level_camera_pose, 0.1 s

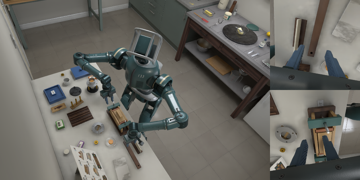R -88 1268 939, 14 97 -18, 80 -1 61, 35. L 87 1322 622, 0 100 -1, -87 -1 -49, 50. Base. Camera 1449, 7 76 64, 100 -9 0
R478817485514597482580499561035 L522830405500600499413499451050 B500500500

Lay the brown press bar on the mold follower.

R468817494513598485576500565035 L521840405499600498413499451047
